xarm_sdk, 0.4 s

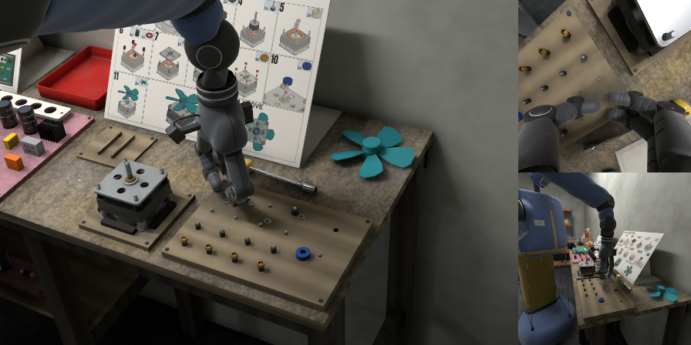R 763 -3 20, -1 -1 -100, -32 95 -1, 11, tips 0 -17 158, 15 16 160, -15 17 160. Camera 787 -917 766, 2 79 -62, 99 -9 -7
arm.set_servo_cartesian([763.1, -3.4, 19.7, -179.6, -0.5, -161.3])
arm.set_gripper_position(62)
arm.move_thumb(0.0, -17.3, 158.3)
arm.move_index(15.2, 16.0, 159.7)
arm.move_middle(-15.2, 16.7, 160.5)

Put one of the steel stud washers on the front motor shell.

arm.set_servo_cartesian([763.7, -3.3, 10.0, -179.6, -0.5, -161.3])
arm.set_gripper_position(63)
arm.move_thumb(0.0, -18.0, 158.2)
arm.move_index(15.2, 15.9, 159.8)
arm.move_middle(-15.2, 16.4, 159.9)
